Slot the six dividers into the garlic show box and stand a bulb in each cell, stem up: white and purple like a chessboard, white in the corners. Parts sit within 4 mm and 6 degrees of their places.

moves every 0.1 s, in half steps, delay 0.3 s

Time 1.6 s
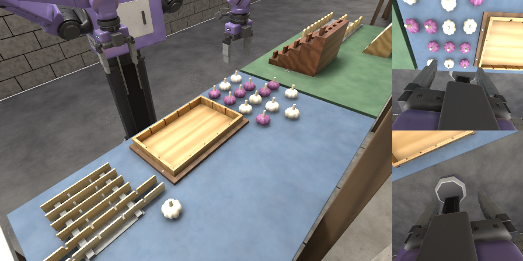C541 R428588437500600500421500438094e345519435 L533595461500600500421500439094e502509533

hold
B500500496
B500500486
B500500472
L497500498 B500500459
R496500499 B500500447
R496500499 B500500437
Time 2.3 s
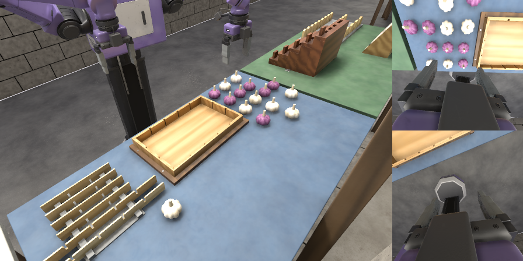C541 R426588437500600500420500440094e344519435 L531595458500600500420500440094e502509532

L498498499 B500500429
L498498499 B500500425
B500500423
B500500423
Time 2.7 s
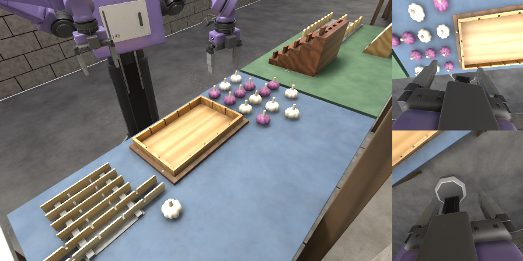C541 R408588435500600500411500454094e329519445 L516595439500600500411500454094e499509517

B500500426
B500500432
B500500440
B500500450
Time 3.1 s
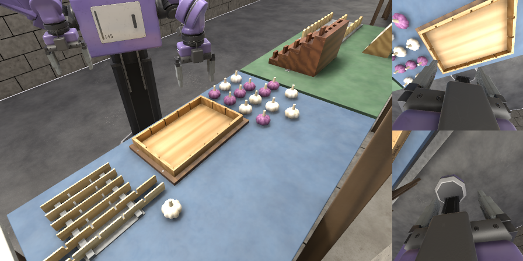C541 R384588436500600500403500475094e310519465 L490595416500600500403500475094e492509497

B500500462
B500500475
L504500502 B501500489
R504500498 L506500502 B506500498
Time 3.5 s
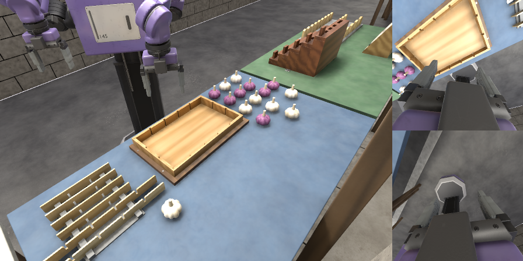C541 R367588441500600500400500492094e297519483 L468595403500600500400500492094e482509481

R504500498 B518500501
B533500501
B546500501
B555500501
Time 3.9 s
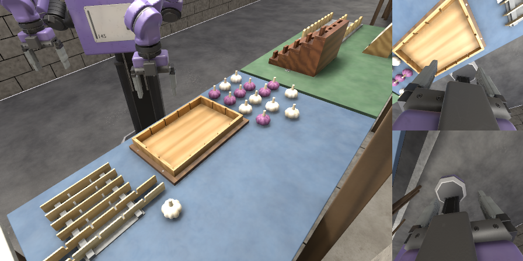C541 R364587441500600500400500495094e295519487 L464595401500600500400500495094e479509477

B561500501
B563500500
B561500500
B556500500
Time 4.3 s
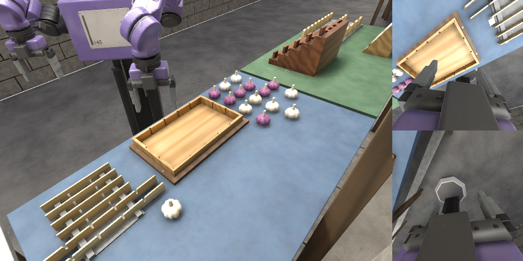C541 R366588420500600500400500495094e296519469 L465595380500600500400500495094e481509460

B547500501
B536500500
B522500500
B508500501
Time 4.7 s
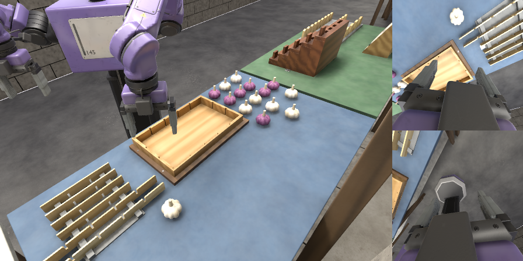C541 R367588395500600500400500495094e297519443 L467595355500600500400500495094e482509434

B500500508
R499496508 B499500519
R502498502 B500500533
L504504496 B500500544
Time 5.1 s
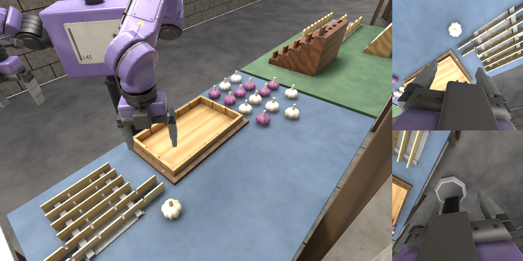C541 R368588387500600500400500494094e298519433 L467596347500600500400500495094e483509424

L506504497 B500500554
B500500563
R501498504 B500500570
B500500575
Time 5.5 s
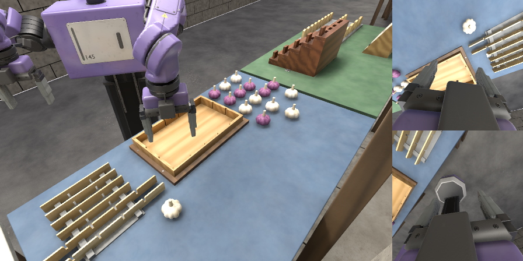C541 R378588384500600500401500484094e303519424 L481595355500600500401500484094e488509431

R502500499 L502500501 B500500578
B500500580
B500500580
B500500577
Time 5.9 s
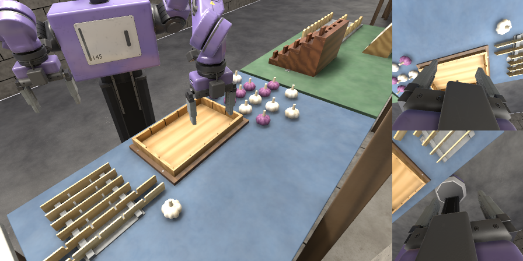C541 R400588381500600500407500464094e318519405 L507595373500600500407500464094e497509448

B500500572
B500500566
B500500558
L498500499 B500500548
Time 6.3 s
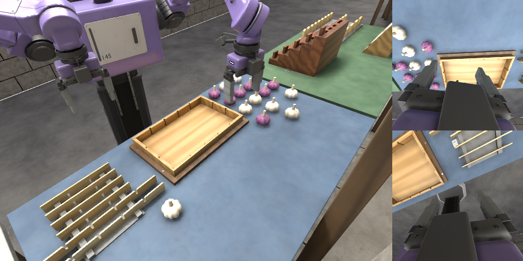C541 R425588382500600500417500444094e339518386 L531595399500600500417500444094e504509470

R497500500 B500500537
L497500497 B500500526
B500500513
R496500499 L496500496
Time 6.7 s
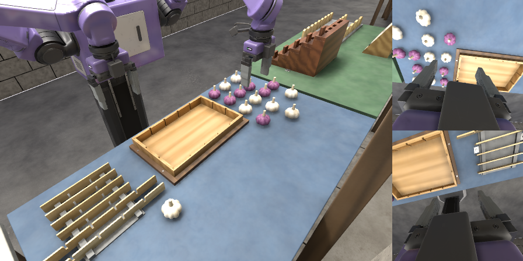C541 R441588386500600500428500431094e358518376 L543595421500600500427500431094e505509487

hold
hold
hold
hold
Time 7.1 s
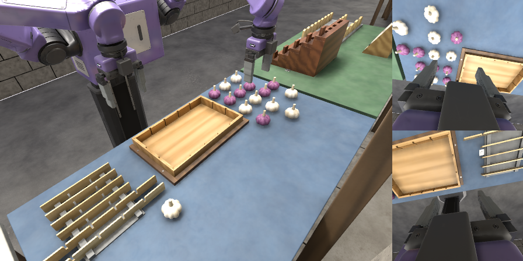C541 R444588387500600500430500429094e363519374 L545595425500600500430500429094e505509492

R499506487500490500460 L500504517500500500466
R496512470500480500460 L498506538
R494520450500468500460 L497512572
R493524440500462500468 L496516600
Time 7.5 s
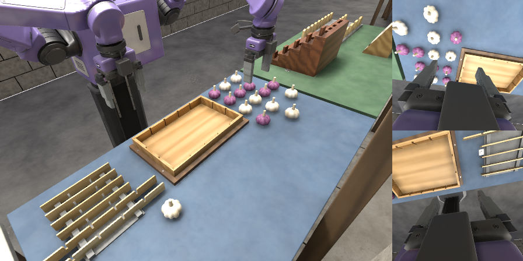C541 R444588387500600500430500429093e362519374 L545595425500600500430500429094e505509492

R493528435500456500500 L496522623500498500500
R494528433499456501500 L494524630
R493530432497454500500 L493524631
R494530431497454500500e489544480 L493522626
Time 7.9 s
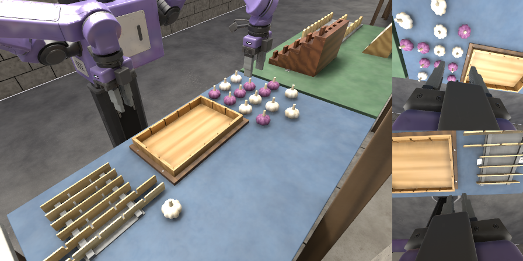C541 R443591379500600501445501416022e361523371 L544598438500600500430500429060e504506499

R492530430500454500500 L495518602
R492528430500456500500 L497512572
R493528429500456500500 L499506540
R494528431499454499500
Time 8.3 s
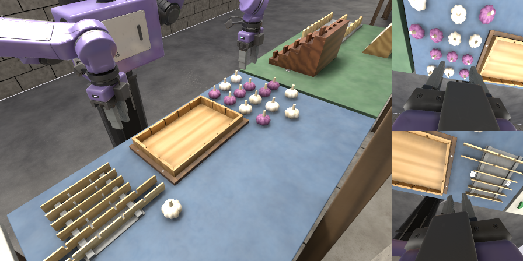C541 R442596367500600500471500404022e359530367 L543602460500600499430500428060e502501516

R494528431499454499500
R493530432497454500500
R493530432499456501500 L500500500500498500500
R493528432499454501500
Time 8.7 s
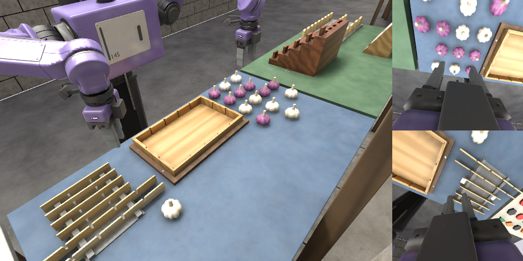C541 R441601354500600501498501400022e358537365 L543603467500600500430500428060e501500522

R493528432500454500500
R493528432500454500500e509530489
R493530432499456499500e512528489
R493532432499456499500e513526490 Le504502504
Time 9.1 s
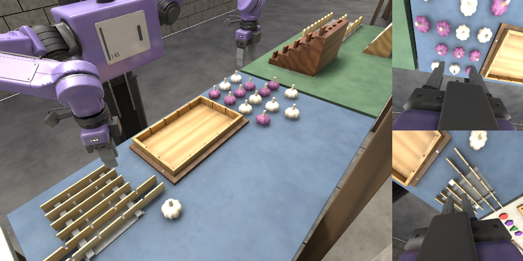C541 R440607342500600500526500403022e359541363 L543603467500600500431500428060e500500522

R494534433499454499500
R493536435500454500500
R494540436499460499500
R494546439497468500500
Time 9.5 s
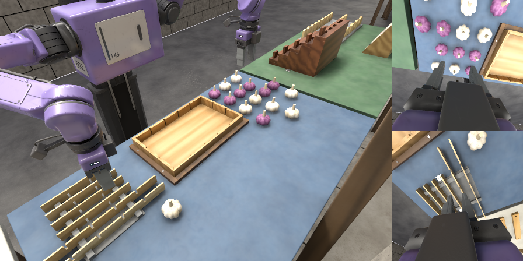C541 R438612330500600500551500414022e361545361 L543603467500600500431500428060e501500522

R495554452497480500500
R497556465
R499548482
R500534492
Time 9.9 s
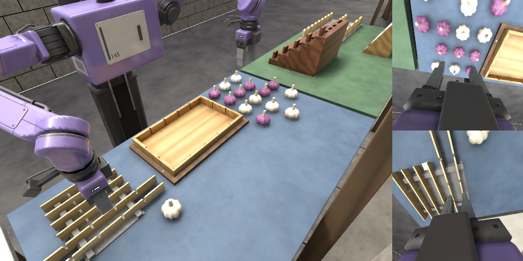C541 R437620319500600500570500428022e365549360 L543603467500600500431500428060e501500522

R500518497
hold
hold
hold
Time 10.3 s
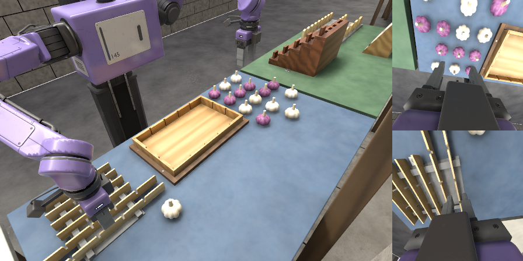C541 R437628315500600500571500430022e368552359 L543603467500600500431500428060e501500522

R501512501
R503524503501498499500
R503538503
R503544503e506522497
R501538501
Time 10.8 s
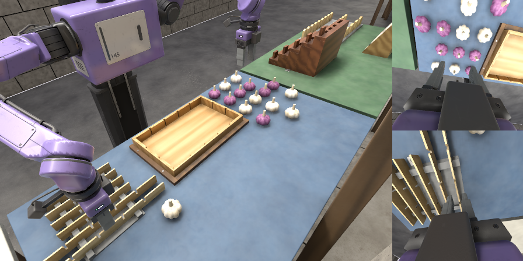C541 R437628315500600499571500430022e368552359 L543603467500600500431500428060e501500522

R501528501
hold
R500506500
hold
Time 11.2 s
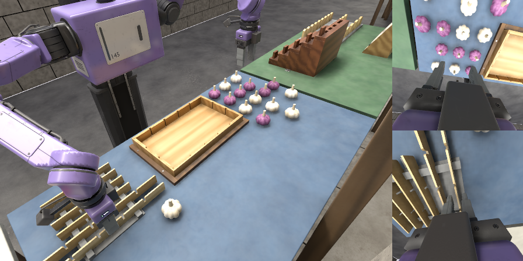C541 R438636316500600500572500431022e370556358 L543603467500600500431500428060e501501522

R499500501500500500478
hold
R500500500
hold
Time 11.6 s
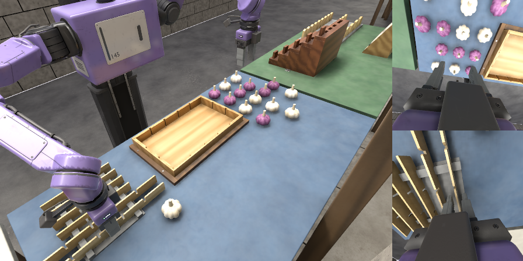C541 R438637316500600500572500431022e370556358 L543603467500600500431500428060e501501523

hold
hold
R500484500
R500464500
R504432507
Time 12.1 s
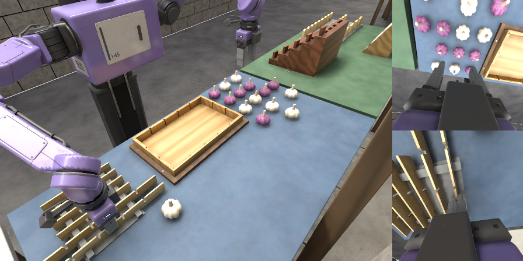C541 R438637316500600500572500431003e370556358 L543603467500600500431500428060e501501523

R511412520
R531416550
R549440580e508472503
R564470602e523480501
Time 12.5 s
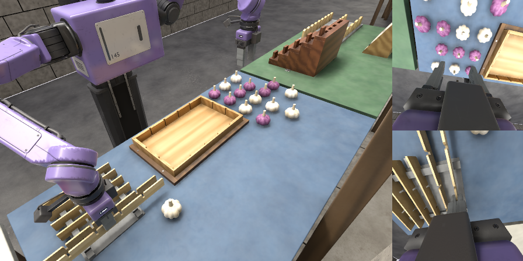C541 R438630316501600500572500431003e369554358 L543603467500600500431500428060e501501522

R570488610e528484501
R571496612e540482501
R570500613499500501500e549480503
R570500613e559480504
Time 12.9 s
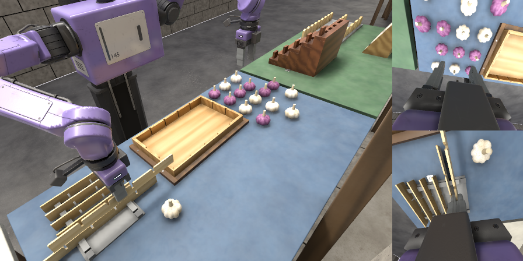C541 R447620330500600500572500431003e369549359 L543603467500600500431500428060e501501522

R570500613e565480507
R571500615500498500500e572480512
R570500613e576480516
R570500613499500501500e583482520
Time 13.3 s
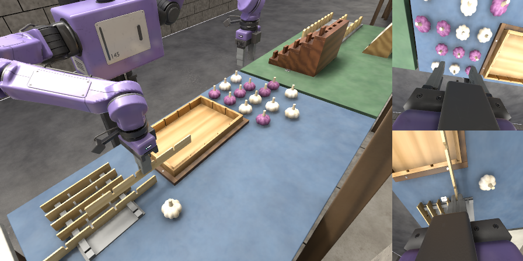C541 R459620350499600499572500430003e377545360 L543603467500600500431500428060e501500522

R570498613e587486525
R570500613499500501500
R571500612
R567502608
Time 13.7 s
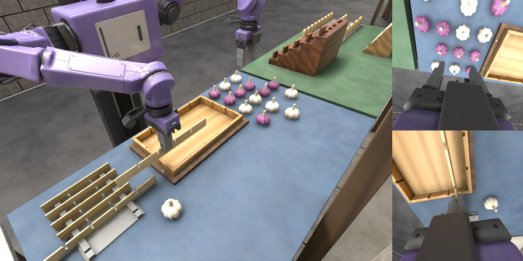C541 R472620370498600498572500431003e391541362 L543603467500600500431500428060e501501522

R563504600499500501500e584498544
R552512586
R541518566
R526522542
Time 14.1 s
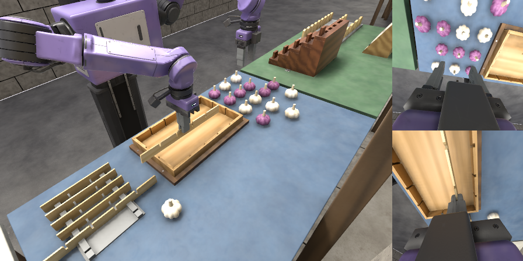C541 R484620389497600497572500431003e407539369 L543603467500600500431500428060e501500522

R514520520
R504514507
hold
hold
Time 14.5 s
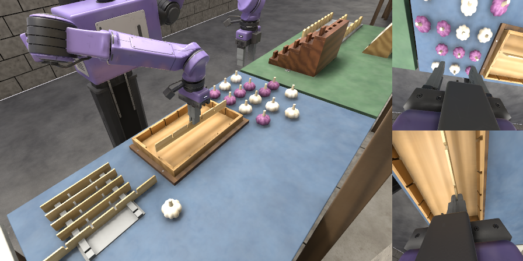C541 R491623401497600497572500431003e418540375 L543603468500600500431500428060e501500522

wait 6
R500502500
R501504501
R503508500
R503510500
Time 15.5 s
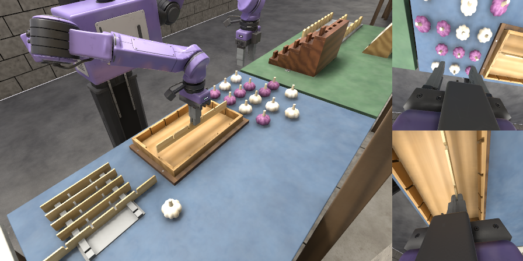C541 R491625401497600497572500431003e419541375 L543603467500600500431500428060e501500522

R500512500
R500512500
R500512500
R501512501
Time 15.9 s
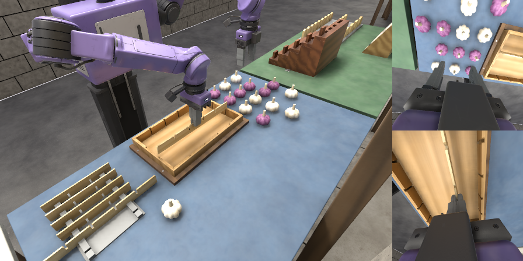C541 R492626401497600497572500431003e419541376 L543603467500600500431500428060e501500522

R503512503
R503512503
R501512504501500499500
R500512503
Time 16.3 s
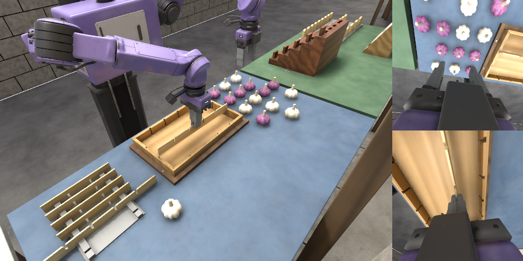C541 R492628401497600497572500431003e420542376 L543603467500600500431500428060e501500522

R499512501
R499512499
R499512499501500499500
R499512499e495516491
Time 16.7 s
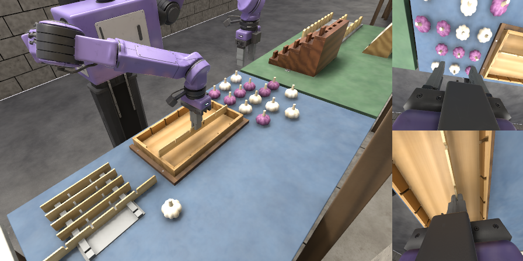C541 R492630402498600497572500431003e421543376 L543603467500600500431500428060e501500522

R499512499503500497500e493516490
R499514499
R500512500503500497500
R500512500
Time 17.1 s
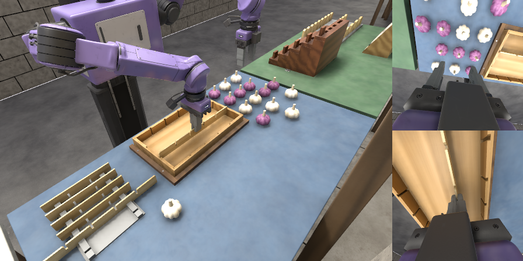C541 R492633401498600498572500431003e420545375 L543603468500600500431500428060e501500522

R500512500
R500512500501500499500
R500512500
R500512500
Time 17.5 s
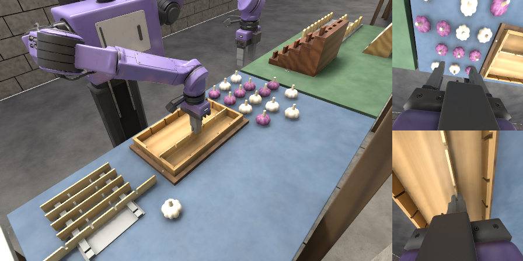C541 R492635401499600499572500431003e420547374 L543603467500600500431500428060e501500522

hold
hold
hold
R501500499
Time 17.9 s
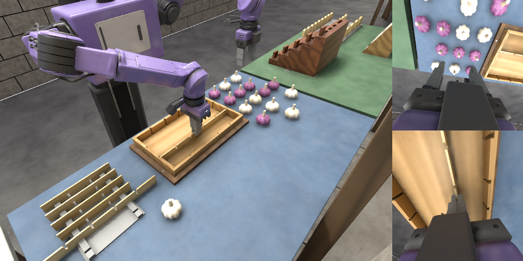C541 R492636401500600500572500431003e420548374 L543603468500600500431500428060e501500522

R500500500
hold
hold
hold
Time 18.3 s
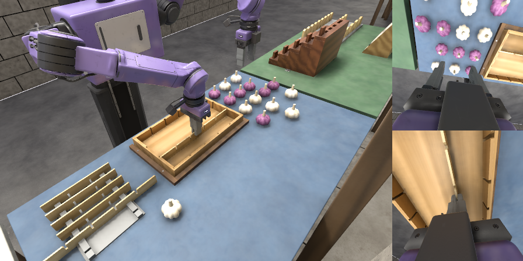C541 R492636401500600500572500431003e420548374 L543603467500600500431500428060e501500522

hold
R500500500500500500519
hold
hold
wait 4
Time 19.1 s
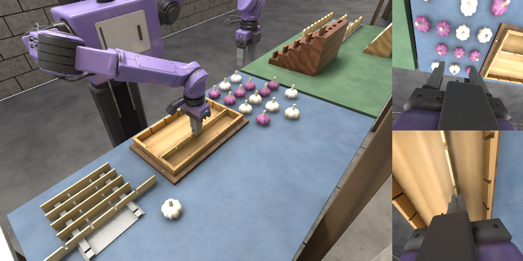C541 R492636401500600500572500431011e420548374 L543603467500600500431500428060e501500522

hold
R497496500
R497482500
R497464497
R489438486
R475422468
R453430440e433466467
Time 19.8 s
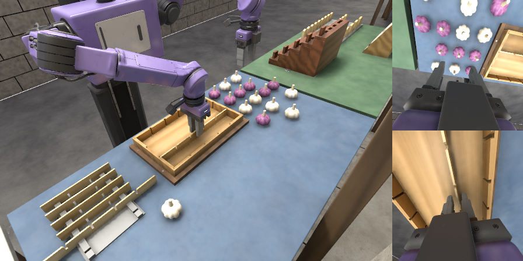C541 R492636401500600500572500431022e419547374 L543603467500600500431500428060e501500522

R437454417e416482459
R424478401e406498454
R419492395e402504458
R417498396e405510464
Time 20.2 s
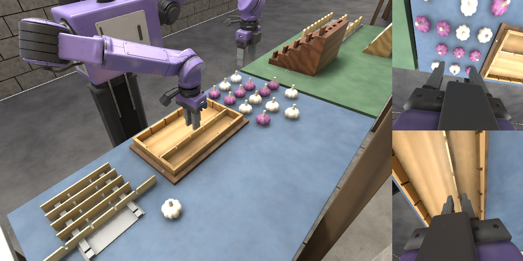C541 R488624397501600500572500431022e413540371 L543603468500600500431500428060e501500522

R417502396e406512471
R417502396e407512478
R419500395e410514484
R419500395e414520488
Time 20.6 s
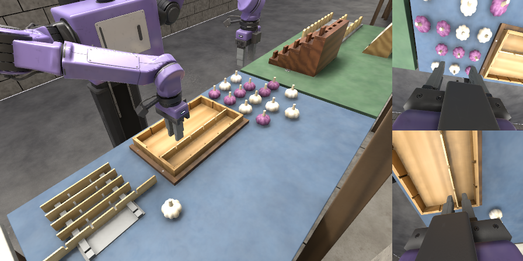C541 R474621379501600501572500431022e395541364 L543603467500600500431500428060e501500522

R420500396e418522493
R420500396e425522497
R420500396499500501500e431522500
R419500395
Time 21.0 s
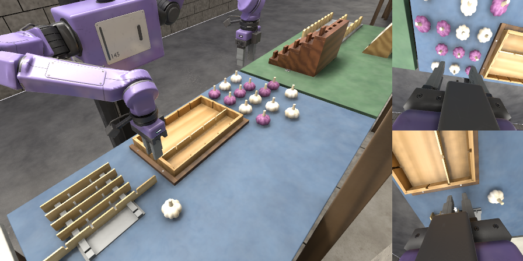C541 R460621360501600501572500431022e379543360 L543603467500600500431500428060e501500523

R419502398
R423508402
R431514411
R444526429
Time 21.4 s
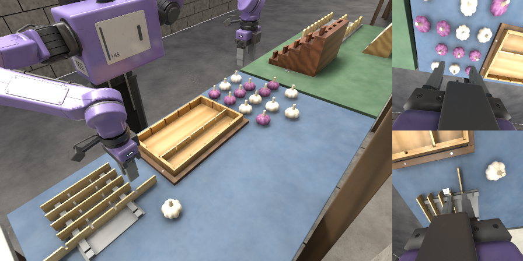C541 R446621342500600500572500431022e366547360 L543603467500600500431500428060e501500523

R460532450
R479532473
R492526488
hold
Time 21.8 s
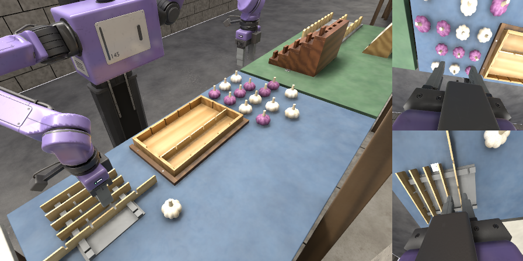C541 R433624326500600501572500431022e359550361 L543603467500600500431500428060e501500522

R500506500
hold
hold
R500502500
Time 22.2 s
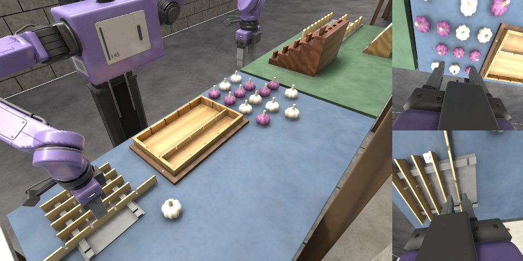C541 R431628322500600500572500431022e359552360 L543603467500600500431500428060e501500522

R501512501e503512497
R503524500
R504536502
R503542500
R501538501
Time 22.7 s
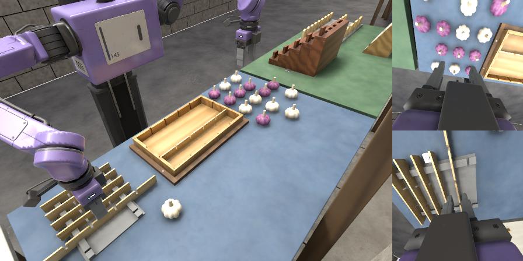C541 R431629322500600500572500431022e359552360 L543603467500600500431500428060e501500522

R499528501
R500514500
hold
hold
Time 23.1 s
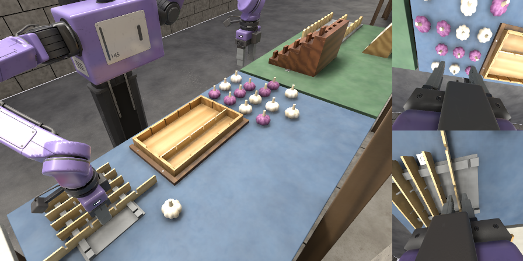C541 R431636322500600500572500431022e361555360 L543603467500600500431500428060e501500522

hold
R500500500500500500478
hold
hold
hold
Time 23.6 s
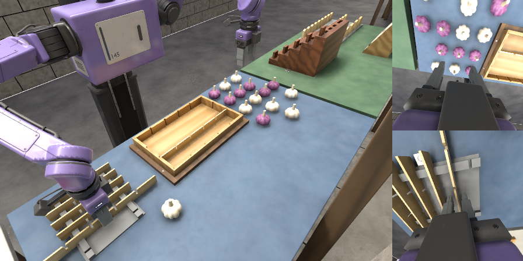C541 R431638322500600500572500431022e361555359 L543603467500600500431500428060e501500522

hold
hold
R500484500
R500464503
R504430510
